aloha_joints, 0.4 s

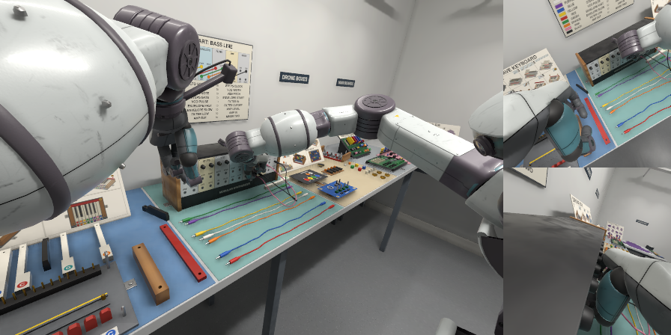R joints 144 19 -117 85 70 -107 149, 881 -160 63, 27 -22 -94, 4 -97 24, 0, tips 19 47 133, 28 68 137, 9 56 79. L joints 146 69 -81 119 97 -88 54, 617 263 242, -21 -16 -96, -98 6 21, 8, tips 24 -38 133, 26 -79 135, 8 -54 93. Torso joints 280. Base. Camera 226 441 450, 70 -62 -36, -64 -76 7
[2.553, 1.196, -1.414, 2.083, 1.686, -1.530, 0.937, 0.07, 0.024, -0.038, 0.133, 0.026, -0.079, 0.135, 0.008, -0.054, 0.093, 2.520, 0.340, -2.049, 1.477, 1.230, -1.870, 2.603, 0.00, 0.019, 0.047, 0.133, 0.028, 0.068, 0.137, 0.009, 0.056, 0.079, 0.280, 0.000, 0.000, 0.000]

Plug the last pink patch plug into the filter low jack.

[2.550, 1.193, -1.416, 2.078, 1.684, -1.528, 0.934, 0.07, 0.024, -0.038, 0.133, 0.026, -0.079, 0.135, 0.009, -0.054, 0.092, 2.513, 0.329, -2.049, 1.436, 1.221, -1.856, 2.575, 0.00, 0.028, 0.073, 0.115, 0.034, 0.041, 0.115, 0.009, 0.056, 0.078, 0.280, 0.000, 0.000, 0.000]
